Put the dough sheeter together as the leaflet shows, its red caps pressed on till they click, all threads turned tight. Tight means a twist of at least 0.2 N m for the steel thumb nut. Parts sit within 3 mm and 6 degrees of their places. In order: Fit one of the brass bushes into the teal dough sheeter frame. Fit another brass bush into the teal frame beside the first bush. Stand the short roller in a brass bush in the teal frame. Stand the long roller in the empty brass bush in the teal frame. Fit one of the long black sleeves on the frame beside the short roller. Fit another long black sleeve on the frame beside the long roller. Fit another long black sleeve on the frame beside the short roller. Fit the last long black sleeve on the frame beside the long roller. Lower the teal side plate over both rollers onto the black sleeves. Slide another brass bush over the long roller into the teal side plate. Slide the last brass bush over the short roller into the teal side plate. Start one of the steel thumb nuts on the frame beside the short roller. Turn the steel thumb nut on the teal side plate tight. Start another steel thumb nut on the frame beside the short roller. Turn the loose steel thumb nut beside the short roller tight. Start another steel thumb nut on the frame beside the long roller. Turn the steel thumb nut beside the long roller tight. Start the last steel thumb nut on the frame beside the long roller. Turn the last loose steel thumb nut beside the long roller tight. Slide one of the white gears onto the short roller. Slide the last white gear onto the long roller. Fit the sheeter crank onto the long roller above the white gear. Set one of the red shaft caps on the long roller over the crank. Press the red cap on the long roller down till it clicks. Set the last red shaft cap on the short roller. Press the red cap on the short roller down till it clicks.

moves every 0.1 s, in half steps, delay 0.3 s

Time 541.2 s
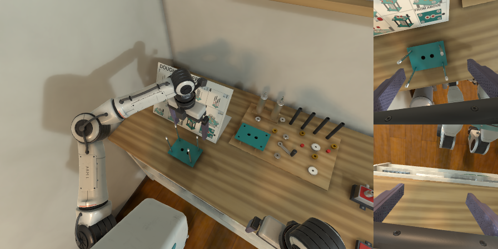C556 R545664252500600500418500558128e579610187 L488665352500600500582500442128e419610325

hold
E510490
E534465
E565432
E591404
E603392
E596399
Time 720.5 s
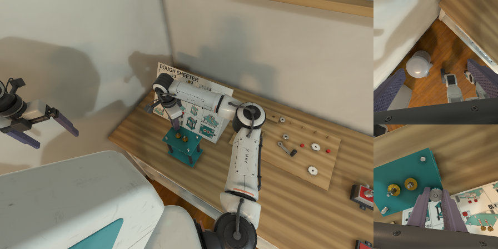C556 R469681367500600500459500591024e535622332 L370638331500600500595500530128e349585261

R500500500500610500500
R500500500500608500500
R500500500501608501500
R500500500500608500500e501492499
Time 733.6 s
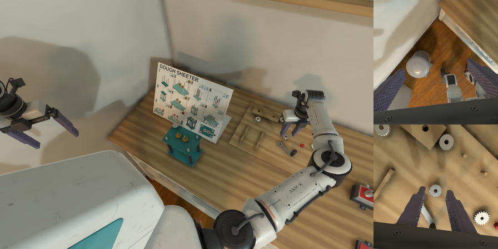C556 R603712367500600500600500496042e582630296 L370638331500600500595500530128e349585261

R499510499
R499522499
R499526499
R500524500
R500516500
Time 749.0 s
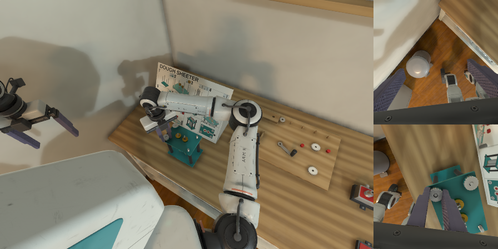C556 R460681352500600500591500542024e532618332 L370638331500600500595500530128e349585261

R500500500500608500500
R500500500500608500500
R500500500500608500500
R500500500500608500500
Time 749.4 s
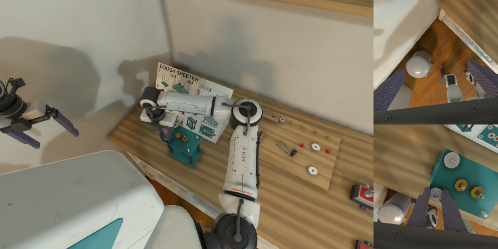C556 R460681352500600500592500461024e532616332 L370638331500600500595500530128e349585261

R500500500500602500500
R500500500500562500500
R500500500500520500500
R500500500500504500500
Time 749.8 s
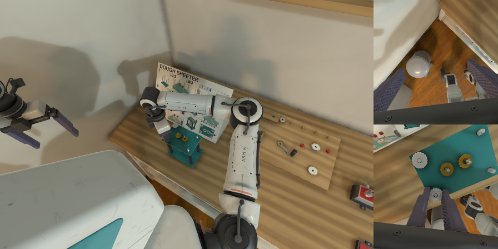C556 R460681352500600500533500406024e532615332 L370638331500600500595500530128e349585261

hold
hold
R500500500500500500510
hold
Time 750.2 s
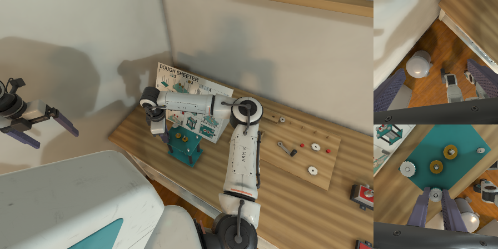C556 R460681352500600500506500400024e532615332 L370638331500600500595500530128e349585261

hold
hold
R500500500500492500500
R500500500500454500500
R500500500500412500500
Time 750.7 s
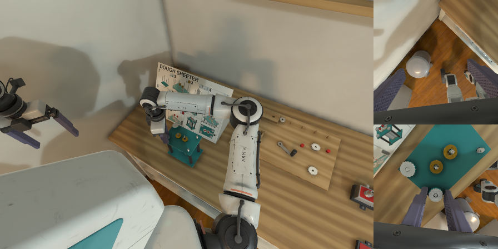C556 R460681352500600500506500400034e532615332 L370638331500600500595500530128e349585261

R500500500500394500500e500502500
R500500500500392500500
R500500500500392500500
R500500500500392500500
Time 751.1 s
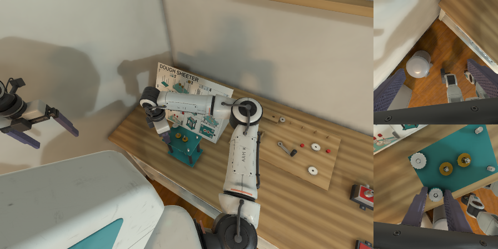C556 R459681352500600500549500413034e532616332 L370638331500600500595500530128e349585261

R500500500500392500500
R500500500500392500500
R500500500500392500500
R500500500500392500500e500500500
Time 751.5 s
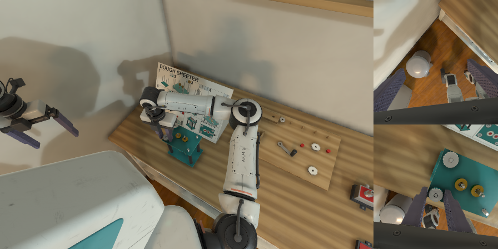C556 R460681352500600500598500478034e532617332 L370638331500600500595500530128e349585261

R500500500500392500500
R500500500500390500500
R500500500500390500500
R500500500500392500500
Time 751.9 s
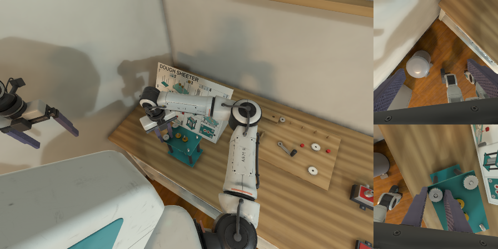C556 R460681352500600500582500557034e532618333 L370638331500600500595500530128e349585261

R500500500500392500500
R500500500500392500500
R500500500500392500500
R500500500500392500500e500500500
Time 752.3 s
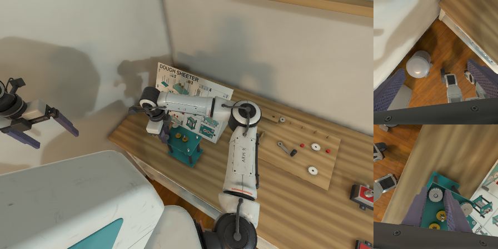C556 R459681352500600500502500600034e532620333 L370638331500600500595500530128e349585261

R500500500500392500500
R500500500500392500500
R501500499500392500500
R500500500500392500500
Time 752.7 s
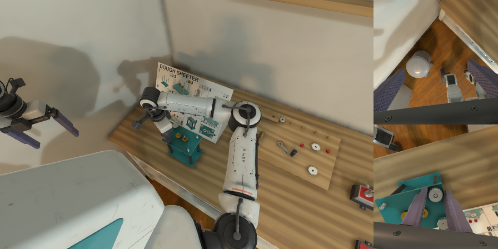C556 R460681352500600500435500576034e532621333 L370638331500600500595500530128e349585261

R500502500500392500500
R500500500501392499500
R500500500501392499500e497494500
R500500500499390499500
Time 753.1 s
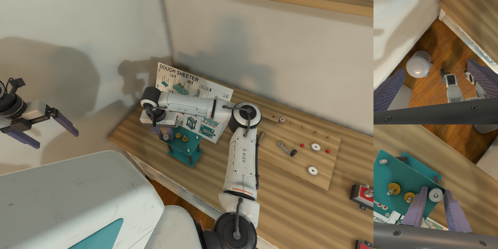C556 R460681352499600500400499492034e532622333 L370638331500600500595500530128e349585261

R499498501500392500500
R500500500500400500500
R501500499500438500500
R500500500500478500500
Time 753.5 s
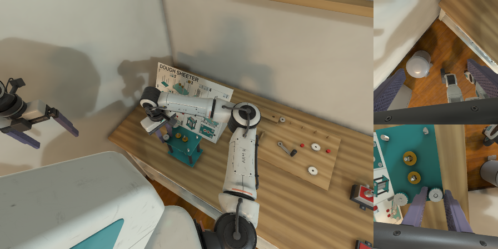C556 R460681352500600500431500427034e532622333 L370638331500600500595500530128e349585261

hold
hold
R500500500500502500466
hold
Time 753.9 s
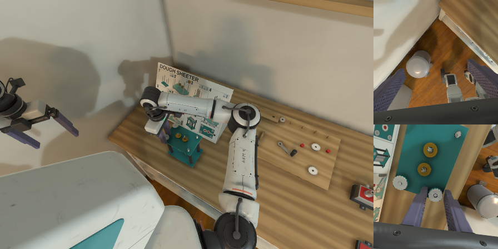C556 R460681352500600500464500407034e532623333 L370638331500600500595500530128e349585261

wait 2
R500500500
hold
R500500500500508500500
R500500500500546500500
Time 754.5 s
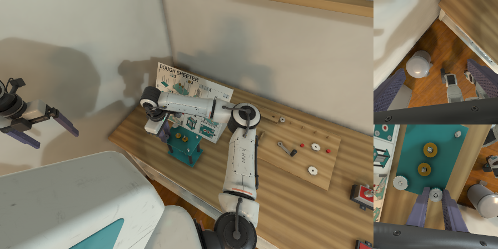C556 R460681352500600500463500407026e532623333 L370638331500600500595500530128e349585261

R500500500500586500500
R500500500500604500500
R500500500500608500500
R500500500500610500500e500494500
